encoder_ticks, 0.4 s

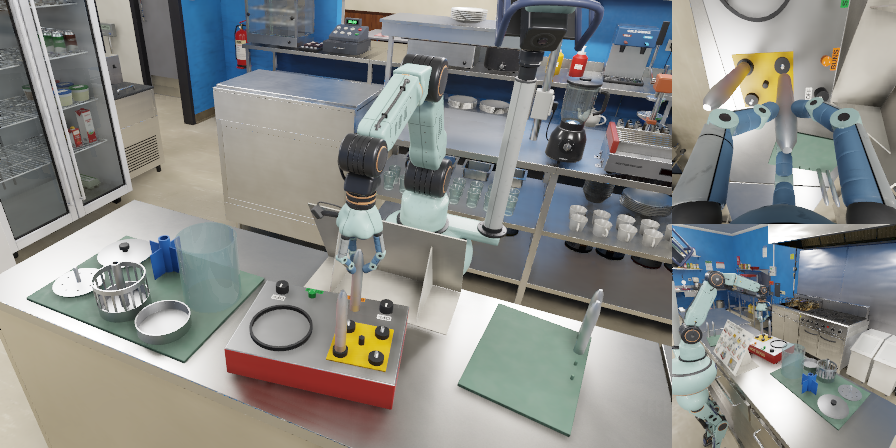R joints 3 20 84 1 72 -160, 519 -22 269, -1 1 -100, -92 39 1, 17, tips 0 -14 146, 15 8 146, -16 9 146. Torso joints 318. Base. Camera 1302 254 852, -80 -33 -50, -40 91 3
2077,2278,3006,2055,2863,226,17,0,-14,146,15,8,146,-16,9,146,318,0,0,2048

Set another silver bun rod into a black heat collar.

2088,2281,2996,2052,2866,152,3,0,5,135,-10,-6,129,10,-4,130,318,0,0,2048
